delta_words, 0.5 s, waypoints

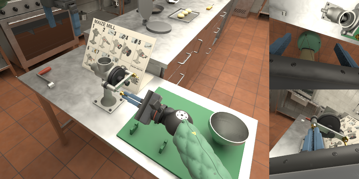R -12 431 422, -83 0 56, 43 -64 63, 3. L -235 242 562, 0 100 0, 87 0 -49, 110. Base. Camera 620, 3 69 73, 100 -4 0

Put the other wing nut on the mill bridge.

R left 3 away 3 tipaway 0 close 3 L right 0 B500500500
